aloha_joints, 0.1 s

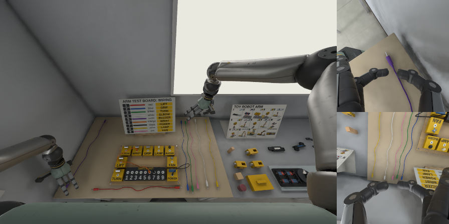R joints 107 28 -126 86 -63 16 42, 596 -212 287, 0 0 -100, -25 97 0, 16, tips 0 -18 129, 23 103 129, 0 16 130, -23 103 129. L joints 43 69 -85 64 -67 -7 -41, 272 634 40, -35 13 -93, 59 80 -11, 16, tips 0 18 129, 23 -100 132, 0 -16 131, -23 -100 132. Torso joints 879. Base. Head 0 49. Camera 133 2 843, 66 0 -75, 0 -100 0
[0.744, 1.200, -1.490, 1.119, -1.167, -0.127, -0.715, 0.12, 0.000, 0.018, 0.129, 0.023, -0.100, 0.132, 0.000, -0.016, 0.131, -0.023, -0.100, 0.132, 1.861, 0.489, -2.191, 1.494, -1.106, 0.287, 0.740, 0.13, 0.000, -0.018, 0.129, 0.023, 0.103, 0.129, 0.000, 0.016, 0.130, -0.023, 0.103, 0.129, 0.879, 0.000, 0.000, 0.000, 0.001, 0.851]

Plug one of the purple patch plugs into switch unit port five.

[0.736, 1.177, -1.494, 1.087, -1.155, -0.122, -0.723, 0.13, 0.000, 0.018, 0.130, 0.023, -0.103, 0.129, 0.000, -0.016, 0.131, -0.023, -0.103, 0.129, 1.860, 0.488, -2.191, 1.493, -1.106, 0.288, 0.740, 0.13, 0.000, -0.018, 0.129, 0.023, 0.103, 0.129, 0.000, 0.016, 0.130, -0.023, 0.103, 0.129, 0.879, 0.000, 0.000, 0.000, 0.004, 0.851]
